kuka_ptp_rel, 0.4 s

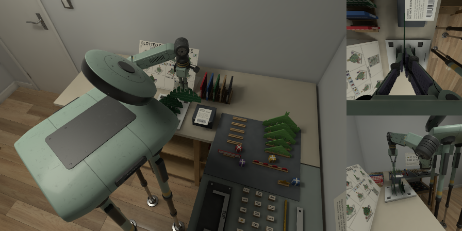R joints -87 109 57 120 56 106 21, 540 114 236, 1 0 -100, -91 -42 0, 2. Torso joints 606. Base. Camera -105 -533 1097, 41 49 -77, 70 -71 -9

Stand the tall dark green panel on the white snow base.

PTP_REL {A1 -15.27, A2 -2.61, A3 4.02, A4 4.74, A5 3.61, A6 -3.67, A7 13.53}
GRIP(0.0)
